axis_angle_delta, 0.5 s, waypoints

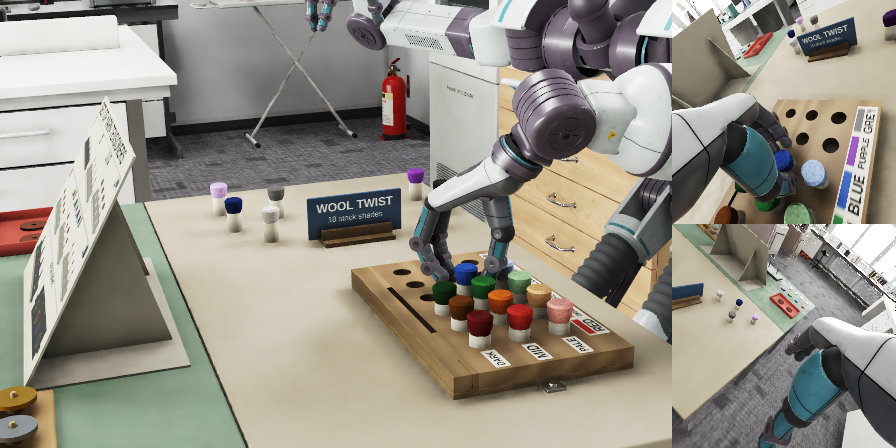R 470 -364 1157, 0 0 -100, 100 0 0, 119, tips 21 -14 152, 30 130 154, 6 130 155. L 809 390 909, 0 -1 -100, -48 88 -1, 39, tips 21 -28 153, 34 -88 155, 9 -88 154. Base. Camera 1621 1328 1366, -52 -80 -30, -83 55 -4

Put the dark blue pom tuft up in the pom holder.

right position: 0.0 0.0 0.0; thumb: 0.0 0.0 0.0; index: 0.0 0.0 0.0; middle: 0.0 0.0 0.0
left position: 1.1 -7.9 3.8; thumb: 0.0 0.0 0.0; index: 0.0 0.0 -0.1; middle: 0.0 0.0 0.0
